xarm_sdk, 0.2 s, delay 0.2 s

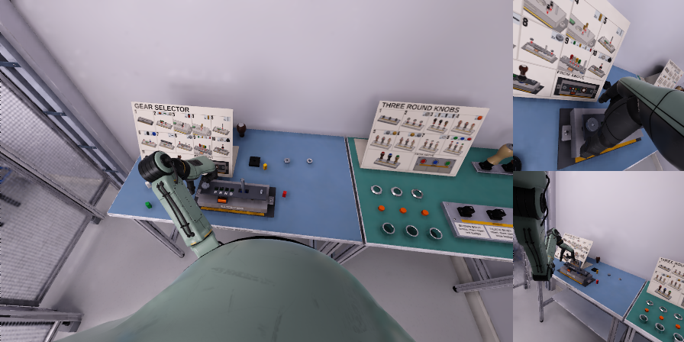R 519 259 961, -1 0 -100, 82 -57 -1, 69, tips 19 -3 150, 24 118 151, 7 53 107, -14 48 79. Base. Camera 102 8 1647, 58 6 -81, 11 -99 0
arm.set_servo_cartesian([518.7, 259.1, 960.5, -179.5, 0.1, 55.3])
arm.set_gripper_position(510)
arm.move_thumb(19.4, -2.6, 150.1)
arm.move_index(23.9, 117.9, 151.0)
arm.move_middle(7.0, 53.5, 107.4)
arm.move_ring(-13.5, 48.2, 79.2)
base.move(0.0, 0.0, 0.0)

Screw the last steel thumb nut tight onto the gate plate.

arm.set_gripper_position(607)
arm.move_thumb(19.3, -12.7, 147.0)
arm.move_index(20.0, 124.8, 148.5)
arm.move_middle(7.4, 52.8, 89.8)
arm.move_ring(-13.5, 48.4, 78.5)
